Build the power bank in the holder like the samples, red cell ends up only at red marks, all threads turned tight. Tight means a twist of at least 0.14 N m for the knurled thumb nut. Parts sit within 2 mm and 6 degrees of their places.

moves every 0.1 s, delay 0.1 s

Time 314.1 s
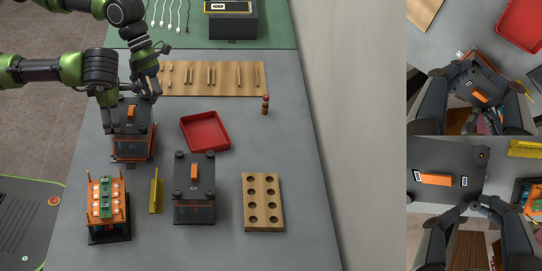C544 R441724488501600499518499402018t500480645i512516646m488514646e358671485 L461724517499600501563501422017t500521645i512487647m488485647e376669576

R500500501500551500500t500513495i500491496m500491496 L498499499500554500500t500481492i500515493m500517493
R500499501500565500500t500520491i500485493m500485493 L498498499499568500500t500487495i500511495m500513495
R500499501501571500500t500517493i500487495 L498498499499574500500t500489496i500510496m500511496
R500498501501572499500t500512496i500491497m500489496 L498498500498576501500
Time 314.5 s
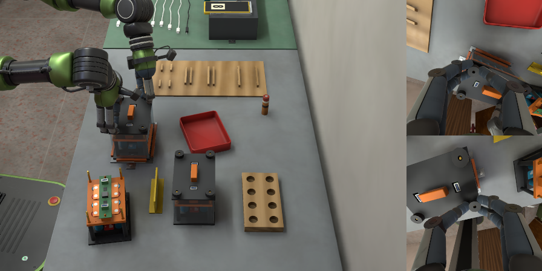C544 R441724488499600499472499404011t500484643i512513645m488512646e352674486 L461724517500600502519502402010t500515643i512489645m488487646e380667576

R500498500501572498500t500513495i500490496m500488495 L498498500498577501500i500509496
R500498500500571498500t500512496i500491497m500490496 L498498500498576501500t500490496i500508497m500509497
R500498500500563498500t500505498i500497499m500496499 L497498501498567501500t500496499i500503499m500504499
R500498501500548498500t500500499i500501500m500501500 L497497501499552501500t500501500i500499500m500499500
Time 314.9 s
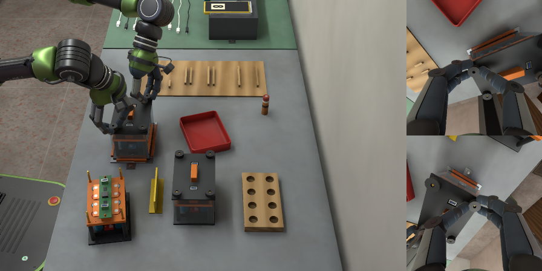C544 R441724488499600500412499452011t500484644i512512645m488512646e342678489 L461724517501600501441501420010t500516644i512489645m488487646e393657571

R500498501500514498500t500498500i500502500m500502500 L498498501500515501500t500502500i500498500m500498500
R499498501500477499500t500498500i500503500m500503500 L499498500500476500500t500503500i500497500m500497500
R499498501500449500500 L499499500500446500500
R499498501500435500500 L499499501500431500500t500502500i500498500m500498500
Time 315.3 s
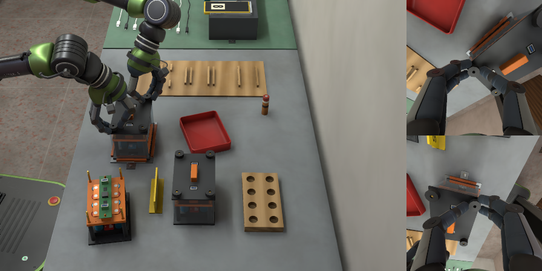C544 R441724488499600500407499463017t500481644i512515646m488515646e339679490 L461724517501600501431501428016t500519644i512487646m488484646e398652568

R499499502500430499500 L499498501499426500500t500499500i500497500m500497500
R499498502501428499500t500500501i500499501m500498500 L499498500499424500500t500500502i500502501m500503501
R499499501501427499500t500507501i500497501m500496500 L499498500498423499500t500492502i500503501m500505500
R499498501501428500500 L499499499498424499500t500495501m500505500
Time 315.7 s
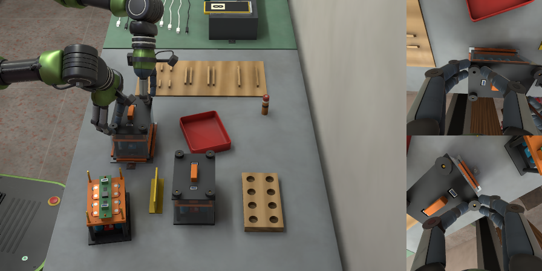C544 R441724488499600499449498414018t500481644i512516646m488515646e347676487 L461724517500600502493502400018t500519644i512485646m488482647e386664575

R499498501502437500500t500498500i500496500 L499498499498434498500t500500499i500501500m500501500
R499498502502451500500t500504498i500494498m500496499 L500499500499449498500t500494496i500505497m500506497
R499499501501486500500t500512494i500488495m500490496 L499499499499485499500t500486493i500511495m500512495
R500499502500521500500t500519491i500485493m500486493 L499499499499522500500t500480491i500515493m500518492
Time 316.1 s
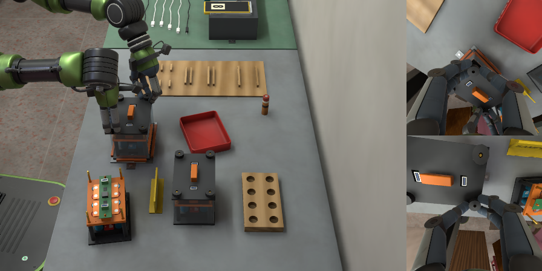C544 R441724488501600500521500402013t500483645i512515647m488512646e358671485 L461724517500600501566501424013t500517645i512488646m488485647e376669576

R500499501500549500500t500518491i500484493m500485493 L498498499500552500500t500483493i500513495m500516494
R500498501500564500500t500518492i500484493m500484493 L498498500500567500500t500489495i500510496m500513495
R500498501501570500500t500514494i500487495m500488495 L498498500499574500500t500488495i500510496
R500498500501572499500t500513495i500488495m500489495 L498498500498577500500t500485494i500512495m500514494
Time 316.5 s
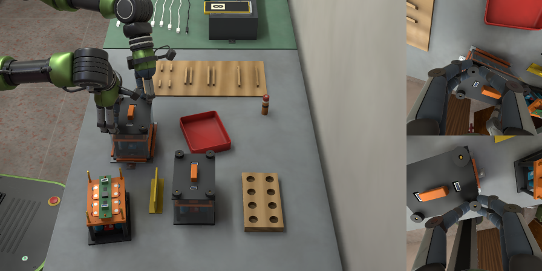C544 R441724488499600499473499404009t500485644i512513646m488511646e353674486 L461724517500600502521502402010t500516644i512489646m488487646e380667576

R500498500501573499500t500515494i500487495m500488495 L498498500498578501500t500483492i500513494m500515493
R500498500500572498500t500514494i500488495m500489495 L498498500498577501500t500484493i500511495m500513494
R500498500500564498500t500506497i500495498m500495498 L498497501498568502500t500493497i500505498m500506498
R500498500500551498500t500500499i500501500m500501500 L498497501499554502500t500501500i500499500m500499500
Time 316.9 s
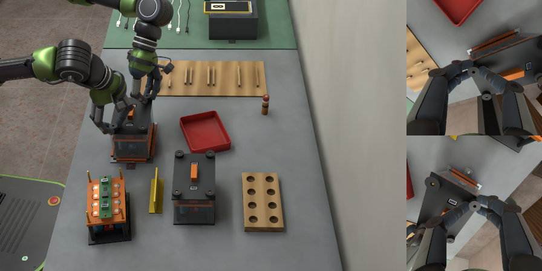C544 R441724488498600500413499450010t500485644i512513646m488510646e342678489 L461724517501600501442502419010t500516644i512490645m488488646e392658572

R500498500500517498500t500499500i500502500m500502500 L498497501499519502500t500502500i500498500m500498500
R499498500500480499500t500498500i500504500m500503500 L498498501500480501500t500503500i500496500m500497500
R499498501499451499500t500497500i500504500m500503500 L499498501500449500500t500503500i500496500m500496500
R498498501500436499500m500503500 L498499501500432500500
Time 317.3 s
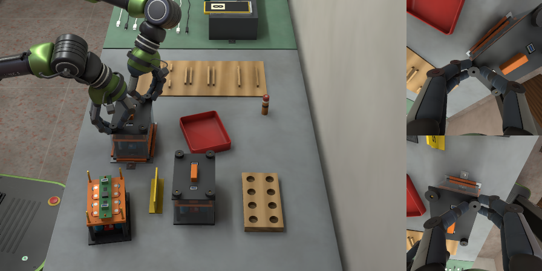C544 R441724488499600500407499464015t500482644i512516646m488513646e339679490 L461724517500600501430501429016t500519644i512487645m488485646e398651568

R499499502500430499500t500498500 L498499501499426500500
R499498501501428499500t500496501i500498500m500499500 L498499500499424500500t500500501i500500501m500502500
R500499501501427499500i500496501m500497501 L499498500499423499500t500492501i500503501m500504500
R500498501501428500500 L499498499499424499500
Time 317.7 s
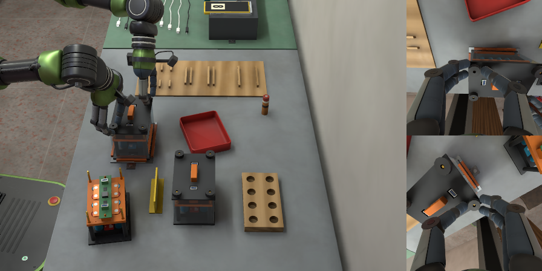C544 R441724488500600499456499410021t500479645i512517646m488515646e346676487 L461724517500600502501502400020t500521645i512484646m488483646e386664575

R499498502501436500500i500496500m500497500 L500498499498433499500t500502500i500504500m500504500
R499498502501448501500t500502500i500498499m500499499 L500499500498445498500t500498499i500502500m500501500
R499498502501465501500t500509498i500494497m500495498 L500499500498463498500t500490495i500507497m500507497
Rt500516495i500488495m500489496 Lt500481492i500513494m500514494
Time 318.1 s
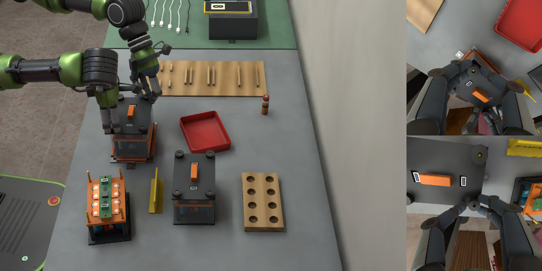C544 R441724488501600499516499401020t500477645i512515647m488512646e358671485 L461724517499600501561501421015t500518645i512487647m488485647e377669576

Rt500520491i500483493m500484493 Lt500479490i500515492m500517492
R499499502500497500500 L499498499500497500500t500481491i500515493
Rt500516493i500482493m500484493 Lm500517493
R499498502 Lt500482492
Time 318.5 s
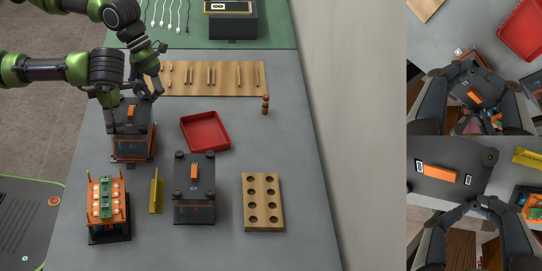C544 R441724488500600500533500406010t500485643i512513646m488510646e361670485 L461724517500600500575500433009t500514644i512489645m488486646e375670576

R499498501500502499500t500515494 L498498500500501500500
R499498501500517499500 L498498500500518500500
R500498501500538499500 L498498500500540500500
R500498502500556500500 L497498500500559501500
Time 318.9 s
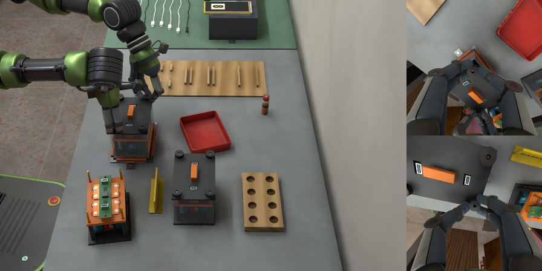C544 R441724488500600500526500403010t500485643i512512646m488510646e360670485 L461724517500600501569501427009t500514644i512489645m488486646e375670576

R500499502500567500500 L497498500499570500500
R500498501501571499500 L498498500499574500500
R500498501501572499500 L498498500498576500500
R500498500501572498500 L498498500498577501500
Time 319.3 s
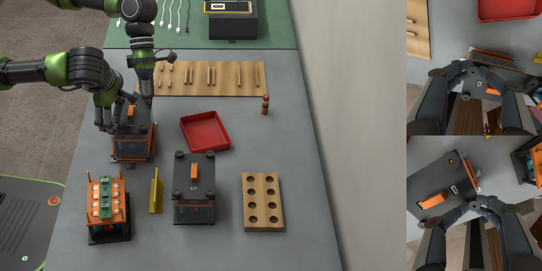C544 R441724488499600499466499406009t500484643i512512646m488510646e350675487 L461724517500600502513502401009t500514644i512489645m488487646e382666576

R500498500501572498500t500515494i500486494m500487495 L498498501498577501500t500483492i500513494m500514494
R500498500501565498500t500507498i500494498m500494498 L498497501499569502500t500492497i500506498m500507498
R500498500500553498500t500500499i500501500m500501500 L498497502499557502500t500501500i500499500m500499500
R500499500500521499500t500499500i500502500m500502500 L498498501500523502500t500502500i500498500m500498500
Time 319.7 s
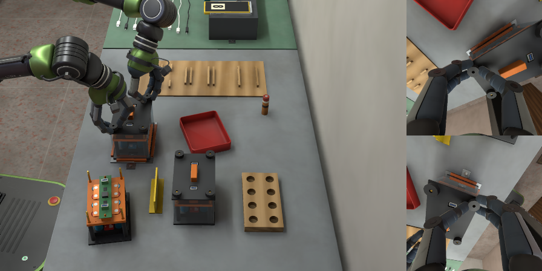C544 R441724488499600500407499464011t500483644i512512646m488510646e340678490 L460724517501600501430501428010t500515644i512489646m488486646e395655570

R500499501500484499500t500498500i500503500m500503500 L498498501500483501500t500502500i500497500m500497500
R499499501500453500500t500497500i500503500m500503500 L499499501500451500500t500503500i500496500m500496500
R498499501500437500500i500503500 L499499501500434500500
R498499502500430499500t500498500 L499498501499427500500
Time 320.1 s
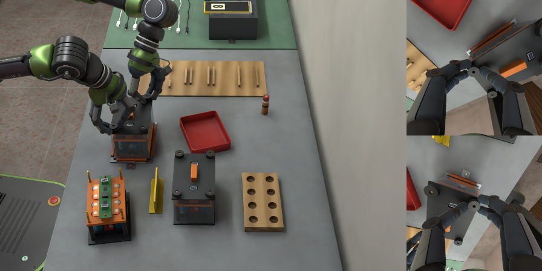C544 R441724488499600500413499451017t500480644i512515647m488513646e340678490 L461724517501600501442501419017t500519645i512486646m488483646e396654570

R499498502501428499500t500496501i500498500m500499500 L499498500499424500500t500501501i500500501m500501501
R500498502501427499500t500498501i500498500m500499500 L499498500499423499500t500497501i500503501m500504500
R500498501501427500500t500505499i500494498m500495498 L499498500499423499500
R499498501501435500500t500514496i500489496m500489496 L499498499498432499500t500496500i500504500m500505500
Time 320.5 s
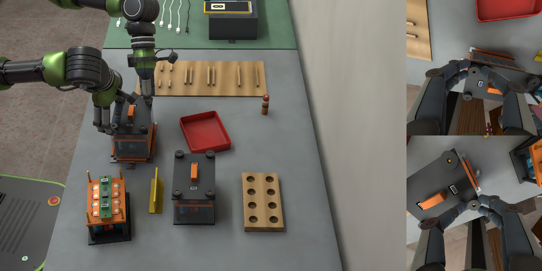C544 R441724488500600499473499404020t500477645i512515647m488513646e349675487 L461724517499600502520502402017t500519645i512485647m488484647e383665575

R499498502502447500500t500521492i500484493m500485493 L499498499498444498500t500499500i500501500m500501500
R499498502501478500500t500516493i500484493 L499499499498477499500t500491496i500507497m500507497
R500498502501514500500t500516493i500481492m500488495 L498499499499515499500t500484492i500513494m500513494
R500498502500545500500 L498499499500547500500t500480490i500517492m500517492
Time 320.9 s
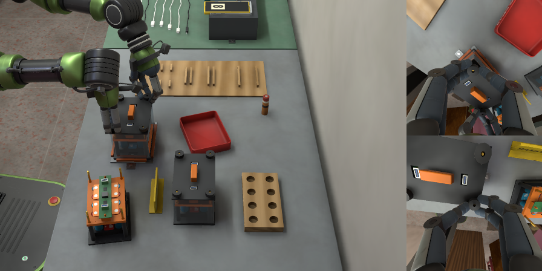C544 R441724488500600500521500402009t500484643i512514646m488507644e358671485 L461724517500600501566501425012t500515645i512488646m488485646e376670576

R501498502500562500500 L497498499500566500500m500515494
R501498501500570500500m500490496 L498498500499573500500t500488495i500511495m500510496
R501498501501572499500 L498498500498577501500t500487495i500511496
R501498500501573498500 L498498500498577501500t500485494i500513495m500512496
